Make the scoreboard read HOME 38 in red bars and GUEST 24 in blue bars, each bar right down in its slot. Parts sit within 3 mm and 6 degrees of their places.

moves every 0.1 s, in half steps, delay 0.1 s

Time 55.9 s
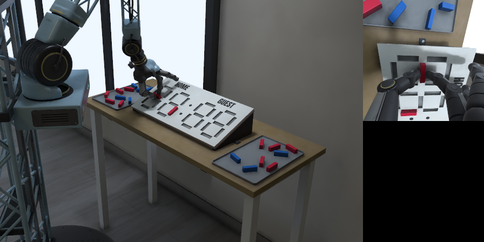C525 R468685718531590531565456562009t500481675i530611668m500514679r470610668e445515655

R501500499
R503500497
R504500496
hold
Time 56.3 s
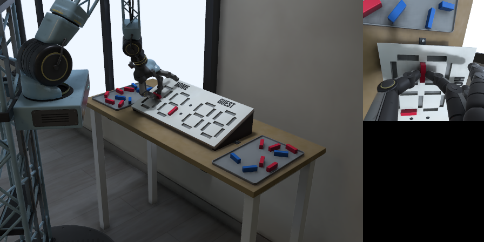C525 R468685718531590531565456562009t500481675i530610668m500514679r470610668e445515654

hold
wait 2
Rt500502500m500496499
Rt500499500m500499500
R501498499m500501500
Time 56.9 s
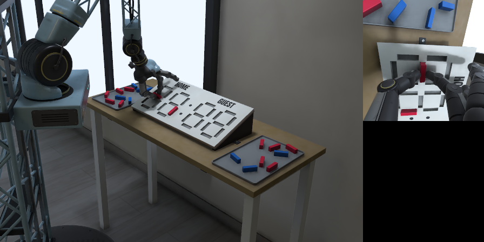C525 R469685718531590531565456562010t500481676i530610668m500514679r470610668e445515654

Rt500499500
Rt500499500m500501500
Rt500499500m500501500
R499498499t500494500i500501499m500505500r500501499
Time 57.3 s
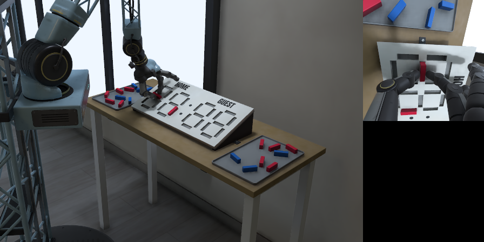C525 R469685718531590531565456562013t500479676i530610668m500516679r470610668e445515654

R497494500t500491500i500507495m500510499r500508495
R492488500t500490500i500511492m500511499r500510493
R484484504t500494500i500511492r500510493
R470484519i500508494r500507494
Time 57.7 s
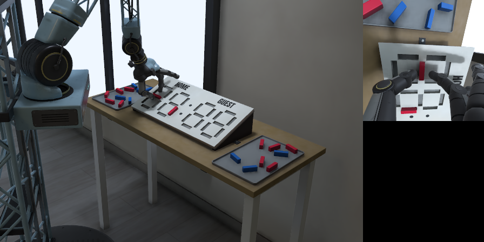C525 R467683718531590531565456562032t500470676i530620661m500526678r470619662e443513653

R459484533499500501500t500501500r500505496
R457490539496500504500t500501500i500502498e454492527
R459496539493502507500i500501499r500502498e462498527
R462500536492502509500e466502529
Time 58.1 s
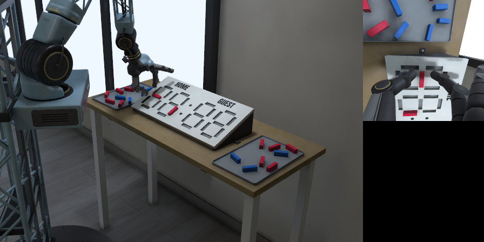C525 R459681725529591528567459563033t500470676i530622659m500527678r470624658e434512658

R462500539493500507500i500503497e479504524
R459500541493500507500e506512514
R461502543492502509500e537522505
R459504544492502511500e548528505
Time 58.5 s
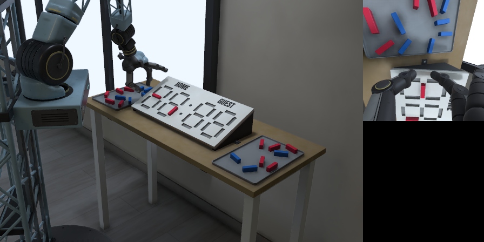C525 R451681733524594523569467564033t500471676i530622659m500527678r470624657e434514662

R451506553490502513500e550536515
R440508564489502514500e547546526
R433512574486502517500e546558539
R431516576486502517500e541564546
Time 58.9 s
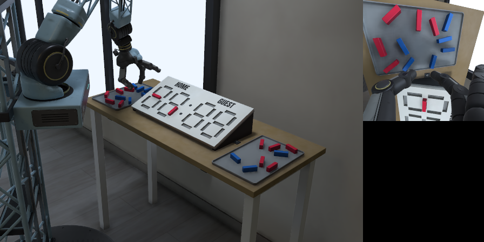C525 R439683746515598514573479565033t500471676i530622659m500527678r470624657e444523667

R434518576485502516500e534570553
R436522574486502514500e526574556
R440524567489502514500e516570555
R448528556492502511500
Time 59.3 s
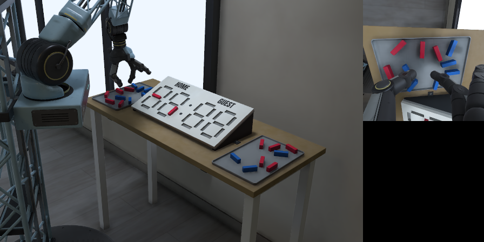C525 R425687760505600504575494566033t500471676i530622659m500527678r470624657e449538678

R462526541496500507500
R476526527
R487518513
R496512504
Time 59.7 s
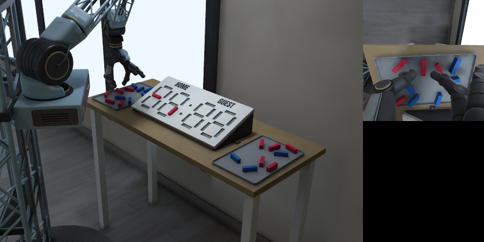C525 R420692767502600501575498566033t500471676i530622659m500527678r470624657e449545685

hold
R500502500
hold
hold
R500512500t500501500i500503497m500498500
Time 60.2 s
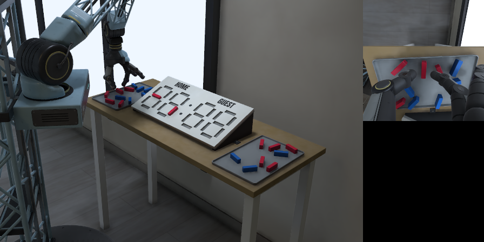C525 R419693767502600502575497566033t500471676i530622659m500527678r470624657e449546685

R500524500t500505500m500495500
R500528500m500494500
R503522500t500505500i500503497m500494500
R501512499t500505500m500494500
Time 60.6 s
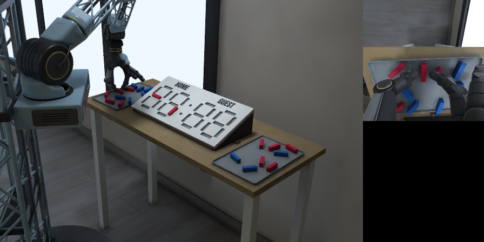C525 R420698767502600502575497566024t500475676i530621660m500522678r470624657e449549687

Rt500505500m500494500
Rt500505500m500494500
Rt500505500m500494500
Rt500505500m500494500
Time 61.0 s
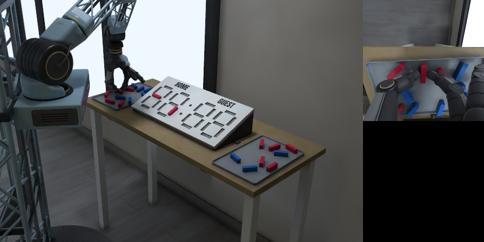C525 R420699767502600502575497566012t500480676i530621660m500516679r470624657e449549687

Rt500501500m500498499
R503490494t500502499i500502498m500494497r500497503
R507482487i500499500r500495504e498482487
R515472470t500504499i500498501m500493498r500494505e501466473
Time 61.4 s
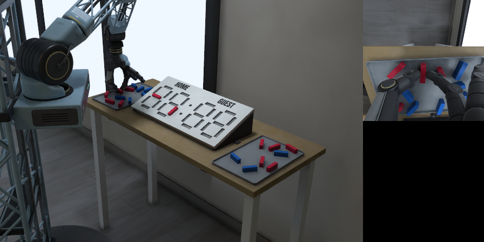C525 R420697766502600502575497566010t500480676i530619662m500514678r470622659e449548686

R524470450500500497500i500499501m500495499r500493506
R536468429506500491500
R544470412508500486500i500502498r500494505
R546474402510498484500m500494498r500494504e463412444
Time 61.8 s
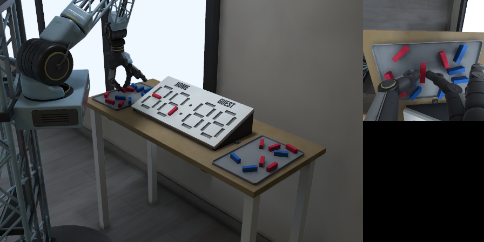C525 R427691753508600506575491566010t500481676i530617664m500514679r470616665e448535676

R547478401508498483500
R550482401510498482500i500497502
R549484402510500482500i500495504
R543490410508500483500
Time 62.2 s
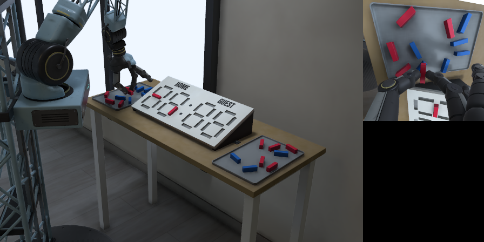C525 R438687733519597513572477565010t500481676i530614665m500514679r470611667e437519667

R540494422507500484500e443458484
R538496430507498487500i500499500e448468491
R535498433506498489500i500501499e480480483
R533500437506500489500e518492476
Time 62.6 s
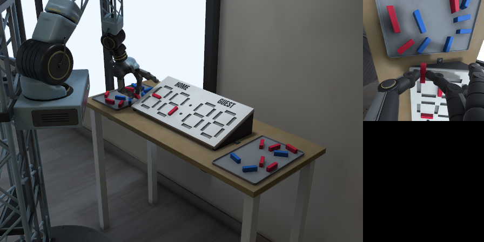C525 R445686718528594519569467564010t500481676i530611667m500514679r470611667e428512663

R535504442506500489500t500504498i500499501
R535508447503500491500
R532514453503500494500
R524516473i500499500
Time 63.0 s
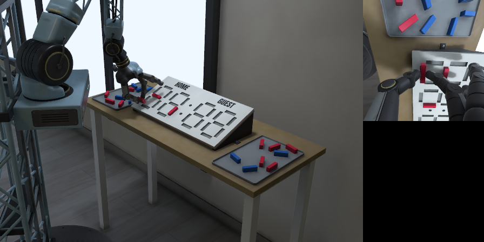C525 R452687707533592522567461563010t500481676i530611668m500514679r470611667e436513659

R514514489
R504508499
hold
hold
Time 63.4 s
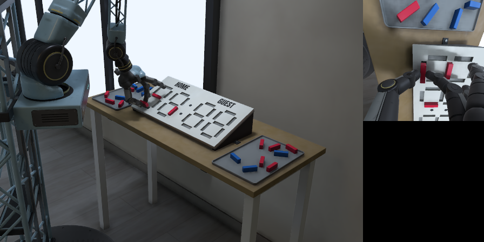C525 R454689705534592522567460563010t500481676i530610668m500514679r470611667e439515659

hold
hold
R503504500500502500500
R506508503499504499500
R504510504
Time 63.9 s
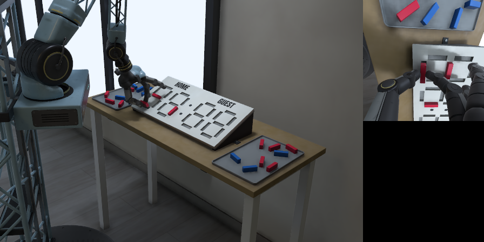C525 R455690705534592522567460562010t500481676i530610668m500514679r470611667e440515660

R501508504
R500506503
R500504503503498503500
R501506501507496507500
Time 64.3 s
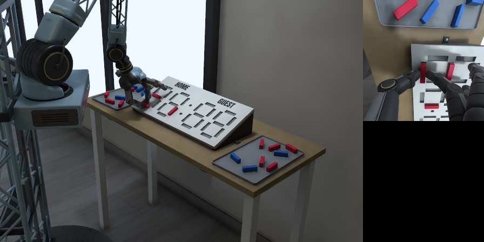C525 R455691706535591521568460562010t500481676i530610668m500514679r470611667e440516661

R504506499511494511500
R506504497
R503500497506498503500
hold
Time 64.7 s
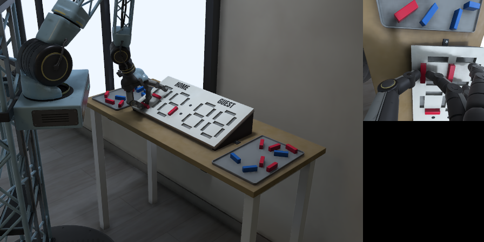C525 R456692706529592527568461562010t500481676i530610668m500514679r470611667e448518656

hold
hold
R503500497
hold
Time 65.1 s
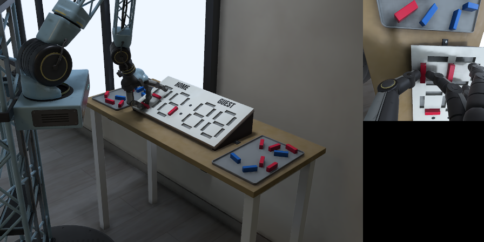C525 R455692706529592528568460562010t500481676i530610668m500514679r470611667e449518655

R504500496
hold
R501500499
hold
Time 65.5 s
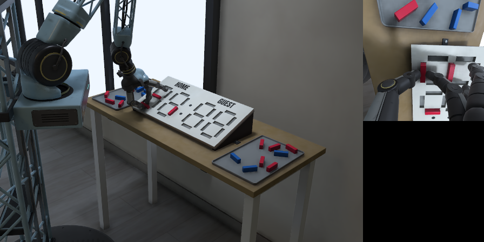C525 R456692706529592528568460562010t500481676i530610668m500514679r470611667e449518655

hold
Rt500503499m500495498
Rt500501500m500498500
R501498499t500499500m500501500
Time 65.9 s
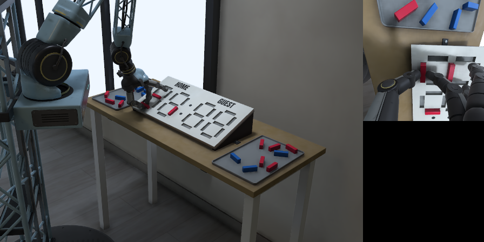C525 R456692706529592528568460562010t500481676i530610668m500514679r470611667e449518655

hold
Rt500499500m500501500
Rt500499500m500501500
R499498499t500496500m500503500
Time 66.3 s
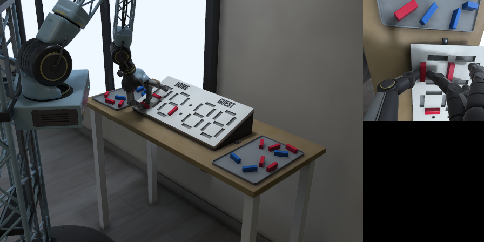C525 R456692706529592528568460562013t500480676i530610668m500516679r470611667e449518655

R497494497t500493500i500505497m500508500r500504497
R492486500t500490500i500509494m500510499r500509494
R483480503499500501500i500511492m500509499r500511492
R468478513497498503500t500496500i500508493r500509493
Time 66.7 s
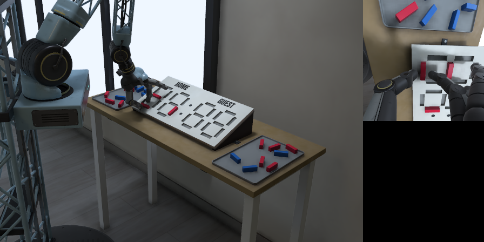C525 R454690706529592527568460562030t500471676i530618662m500525678r470620662e446515654

R454478522494498503500t500499500i500506495
R455484526493496504500r500504496e444482520
R463490523492496506500i500502498e459488516
R473496519490496507500e468492513
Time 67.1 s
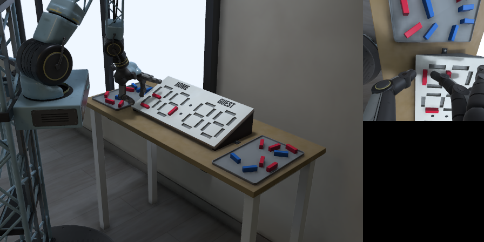C525 R446686710526594524567465565034t500470676i530624657m500527678r470622660e436512657

R473496519489496509500r500504496e458492517
R471496521490494507500i500501499r500503497e459494519
R472496523490494507500e472496514
R472498523490494507500e503504506
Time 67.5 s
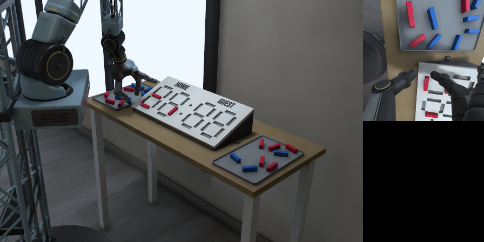C525 R441686714521596519567472569034t500470676i530624657m500527678r470621660e430511660

R469498523489494509500e534512497
R468500524490494510500r500503497e552518495
R468500524490494510500e552524498
R462502527487494510500e554530502
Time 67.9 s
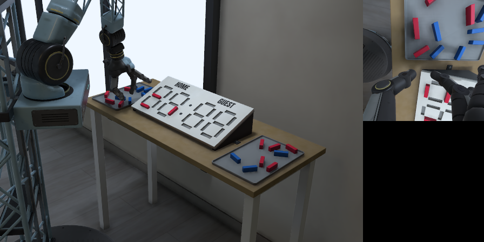C525 R434686719513598512565482574034t500470676i530625657m500527678r470620661e436514660

R445506542482490516500r500503497e568550513
R433510554479488521500e578570529
R430516557478488523500r500503497e573578540
R438522549483490520500r500503497e556576543
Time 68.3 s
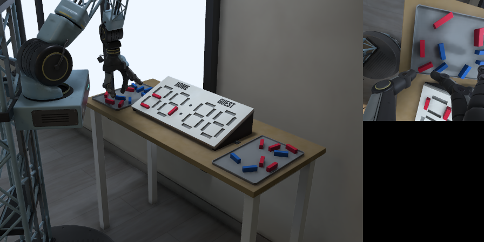C525 R421687729501600498560501580034t500470676i530625657m500527678r470618663e450526666

R456526533490492513500r500503497e540564536
R475526520e521544527
R489518509
R494510503
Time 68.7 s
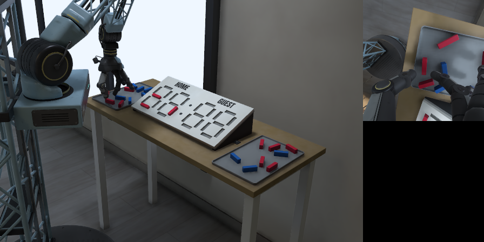C525 R414692734495600493557508582034t500470676i530625657m500527678r470616665e455536672

R500504500r500506495
hold
hold
Rr500505496
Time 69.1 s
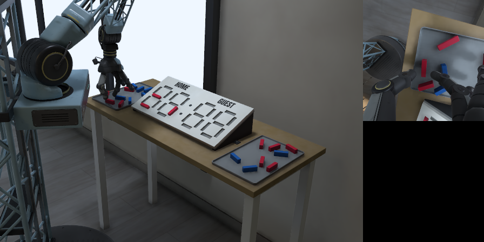C525 R414693734495600494557508582034t500470676i530625657m500527678r470618663e455536672

R501502499t500503500m500498500r500507494
R506514494504500496500t500506500m500495500
R508526491508502494500
R504526493t500506500m500495500
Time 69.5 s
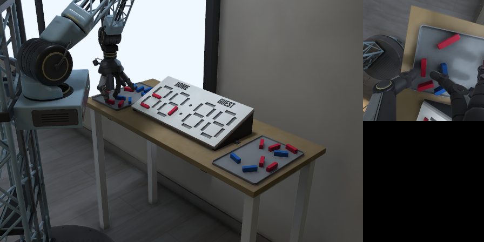C525 R415695733498600496558504582026t500474676i530625657m500524678r470624657e453535673

R503520494t500506500m500495500
R501512499501500499500t500506500m500495500
Rt500506500m500495500
Rt500506500m500495500
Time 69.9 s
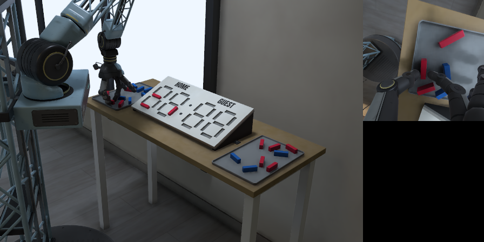C525 R415698732498600498558503581015t500480676i530625657m500518678r470625657e452536674

Rt500506500m500495500
Rt500501500m500499500
R501496499t500503499i500497503m500495498r500498502
R503488497t500502498i500494505r500495504
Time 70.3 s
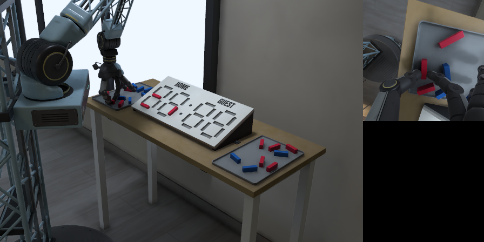C525 R415698732498600498558503581011t500483677i530624657m500517679r470625657e452536674

R507478493t500505498i500493506m500493497r500494505
R520466483i500492506m500494498r500495504
R536458469501502499500i500492506r500494505e501458453
R555458450504504493500i500493505r500494505e488440444
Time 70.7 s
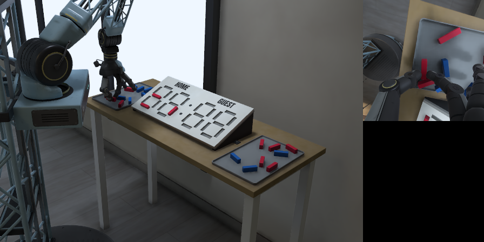C525 R419692729499600498558502581010t500483676i530615664m500517678r470618663e453530668

R566464436510508487500
R576472429510510484500t500504499r500499501
R579478429510510484500
R579486429510508484500r500502498
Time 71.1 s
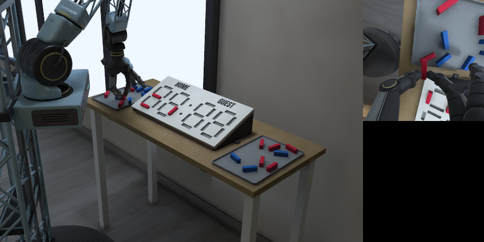C525 R434686716509599505563491577010t500483676i530611667m500517678r470615665e447517656

R576490429511508483500e443452472
R566492439511508486500e445462485
R556494449508508489500
R552498453507506490500
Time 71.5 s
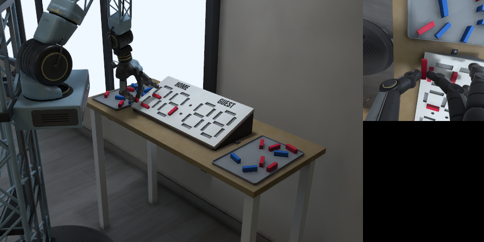C525 R448684703518598512566479572010t500483676i530611667m500517678r470611668e438509651

R552500453507506490500e508494477
R550500454508506489500e532500467
R553500454508506489500
R555504453508506489500
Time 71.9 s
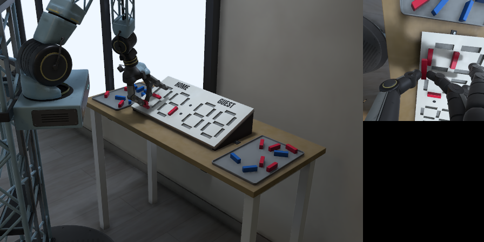C525 R458684695525596516567471569010t500483676i530611667m500517678r470611668e440508647

R559506451508506489500e549510461
R560510453510506490500e544512467
R556514460507504493500e542516471
R545518468504502496500e542520477
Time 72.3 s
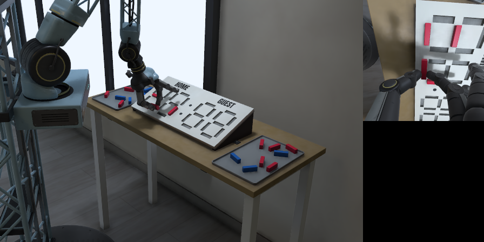C525 R471686685532592521567462564010t500483676i530611667m500517678r470611668e452511638

R530518484e534518488
R514514494
R506506500
hold
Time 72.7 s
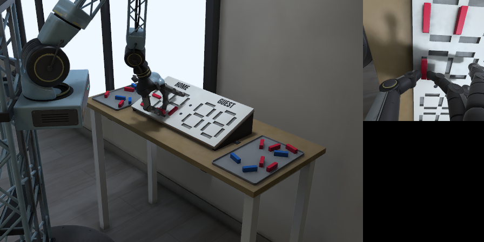C525 R475689683533592522567461563010t500483676i530611667m500517678r470611668e457514636

hold
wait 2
R499504501501504499500
R500510503
R500512503501504499500
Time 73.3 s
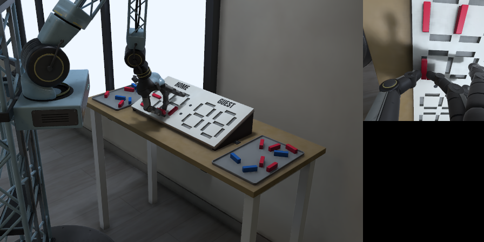C525 R475690683534592522568460562010t500483676i530611667m500517678r470611668e458515637

R501510504
R500506503501500501500
R500504503503498503500
R503504500507496507500
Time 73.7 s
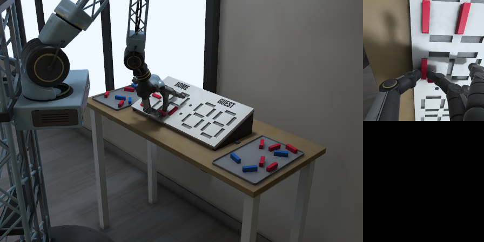C525 R475691684534592522568460561010t500483676i530611667m500517678r470611668e460517637

R506508497510494510500
R506506497509496508500
hold
hold
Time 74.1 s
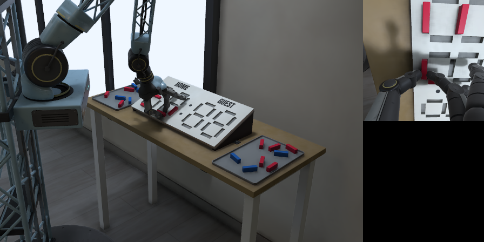C525 R476692684528592528569461561010t500484676i530611667m500517678r470611668e466518630

hold
Rt500503499m500495499r500505497
R500500500t500501500m500498500r500502499
Rt500499500m500501500r500499500
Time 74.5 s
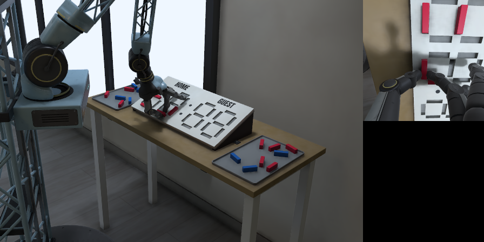C525 R476692684528592528569461561010t500484676i530611667m500517679r470613667e466518630

Rr500498502
Rt500498500m500501499r500497502
Rr500501500
R499498499t500496500m500503500
